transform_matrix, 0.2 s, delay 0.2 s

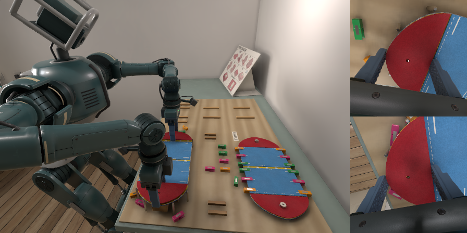R 419 -302 62, 0 5 -100, 1 100 5, 71. L 420 1 61, 0 -6 -100, 0 -100 6, 71. Base. Camera 545 -683 494, -15 88 -45, 99 13 -7
right matrix: -1.000 0.008 0.000 0.419 0.008 0.999 0.052 -0.302 0.000 0.052 -0.999 0.062; gripper: 0.071
left matrix: 1.000 -0.004 0.000 0.420 -0.004 -0.998 -0.061 0.001 0.001 0.061 -0.998 0.061; gripper: 0.071
base: 0.000 0.000 0.000

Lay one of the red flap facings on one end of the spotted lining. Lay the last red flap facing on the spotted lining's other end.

right matrix: -1.000 0.008 0.003 0.419 0.009 0.998 0.061 -0.302 -0.003 0.061 -0.998 0.062; gripper: 0.081
left matrix: 1.000 -0.004 -0.002 0.421 -0.004 -0.998 -0.069 0.001 -0.002 0.069 -0.998 0.060; gripper: 0.081
